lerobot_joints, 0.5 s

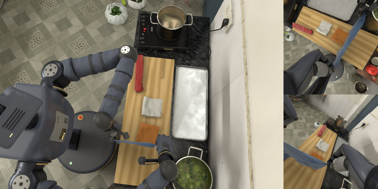R joints 88 24 -81 74 114 -73 -39, 562 -14 1024, -12 1 -99, 3 100 0, 0, tips 12 39 125, 17 48 125, 7 45 62, -10 43 56, -22 42 51. L joints 97 23 -84 126 96 -92 168, 341 -12 1022, -20 -57 -79, -38 -70 60, 0, tips 15 -40 125, 17 -52 126, 7 -45 63, -10 -43 56, -22 -42 51. Torso joints 679. Base. Camera 484 -89 2007, -2 31 -95, 99 11 1
{"right_j1.pos": 88.4, "right_j2.pos": 23.8, "right_j3.pos": -80.6, "right_j4.pos": 73.6, "right_j5.pos": 114.2, "right_j6.pos": -72.5, "right_j7.pos": -38.8, "right_grip.pos": 0, "right_thumb_x.pos": 12.4, "right_thumb_y.pos": 39.1, "right_thumb_z.pos": 125.1, "right_index_x.pos": 17.1, "right_index_y.pos": 48.3, "right_index_z.pos": 124.6, "right_middle_x.pos": 6.7, "right_middle_y.pos": 45.1, "right_middle_z.pos": 62.3, "right_ring_x.pos": -10.4, "right_ring_y.pos": 43.1, "right_ring_z.pos": 55.8, "right_little_x.pos": -21.8, "right_little_y.pos": 41.5, "right_little_z.pos": 51.1, "left_j1.pos": 96.8, "left_j2.pos": 23.4, "left_j3.pos": -84.3, "left_j4.pos": 126.0, "left_j5.pos": 96.0, "left_j6.pos": -92.0, "left_j7.pos": 167.9, "left_grip.pos": 0, "left_thumb_x.pos": 15.3, "left_thumb_y.pos": -40.1, "left_thumb_z.pos": 125.3, "left_index_x.pos": 16.5, "left_index_y.pos": -51.6, "left_index_z.pos": 125.7, "left_middle_x.pos": 6.7, "left_middle_y.pos": -45.0, "left_middle_z.pos": 62.8, "left_ring_x.pos": -10.0, "left_ring_y.pos": -43.1, "left_ring_z.pos": 55.7, "left_little_x.pos": -21.9, "left_little_y.pos": -41.5, "left_little_z.pos": 50.6, "t1.pos": 679.3, "forward.pos": 0.0, "left.pos": 0.0, "turn_left.pos": 0.0}

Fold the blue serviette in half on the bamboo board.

{"right_j1.pos": 85.2, "right_j2.pos": 28.0, "right_j3.pos": -79.9, "right_j4.pos": 77.2, "right_j5.pos": 111.5, "right_j6.pos": -70.7, "right_j7.pos": -41.5, "right_grip.pos": 0, "right_thumb_x.pos": 15.6, "right_thumb_y.pos": 51.9, "right_thumb_z.pos": 121.2, "right_index_x.pos": 18.3, "right_index_y.pos": 39.9, "right_index_z.pos": 120.8, "right_middle_x.pos": 6.7, "right_middle_y.pos": 45.1, "right_middle_z.pos": 62.3, "right_ring_x.pos": -10.7, "right_ring_y.pos": 43.4, "right_ring_z.pos": 55.5, "right_little_x.pos": -21.1, "right_little_y.pos": 40.8, "right_little_z.pos": 51.4, "left_j1.pos": 94.2, "left_j2.pos": 18.7, "left_j3.pos": -87.3, "left_j4.pos": 123.8, "left_j5.pos": 91.0, "left_j6.pos": -89.8, "left_j7.pos": 169.1, "left_grip.pos": 0, "left_thumb_x.pos": 15.9, "left_thumb_y.pos": -51.6, "left_thumb_z.pos": 121.6, "left_index_x.pos": 18.1, "left_index_y.pos": -41.7, "left_index_z.pos": 122.3, "left_middle_x.pos": 6.7, "left_middle_y.pos": -45.1, "left_middle_z.pos": 62.7, "left_ring_x.pos": -10.2, "left_ring_y.pos": -43.4, "left_ring_z.pos": 55.5, "left_little_x.pos": -21.5, "left_little_y.pos": -41.5, "left_little_z.pos": 50.6, "t1.pos": 683.4, "forward.pos": 0.0, "left.pos": 0.0, "turn_left.pos": 0.0}
